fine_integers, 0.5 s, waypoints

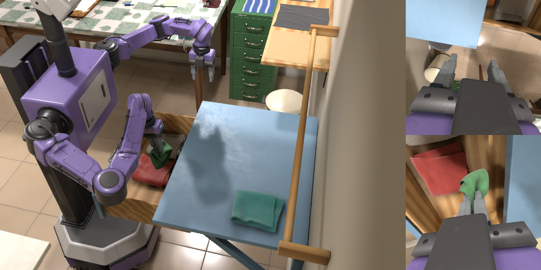R 355 -15 799, 22 0 -97, 97 -1 22, 9. L 459 289 932, 0 0 -100, -100 2 0, 61. Base. Camera 808 -971 1865, -20 69 -70, 97 25 -3
35527,-1465,79930,21158,20865,2355,850,45911,28859,93164,-22035,22370,-16,6086,0,0,0

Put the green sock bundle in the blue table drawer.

35520,-1491,72687,20564,20269,3347,692,45894,28849,93141,-22033,22369,-12,6086,3,0,1
